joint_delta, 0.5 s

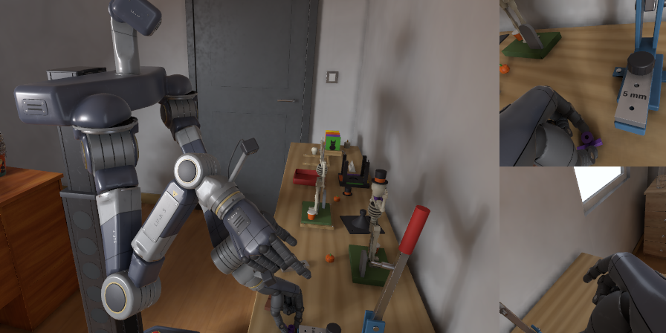R joints 51 32 -36 127 2 -95 84, 497 -348 296, 74 22 -64, 28 -96 0, 52, tips 15 1 124, 15 92 125, 6 43 74, -10 41 66, -21 39 60. L joints -50 52 -27 34 -21 -79 119, 495 -225 15, 23 -26 -94, -76 -65 0, 9, tips 15 -28 124, 16 -61 125, 6 -44 72, -10 -40 64, -22 -39 57. Torso joints 600. Base. Camera 493 -859 648, -15 93 -35, 99 16 1

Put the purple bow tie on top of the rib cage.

R500500500501500499500501t500500500i500500500m500500499r500500500l500500500 L508501503549500458474496t500497500i500502500m500500500r500500500l500500500 B500500500
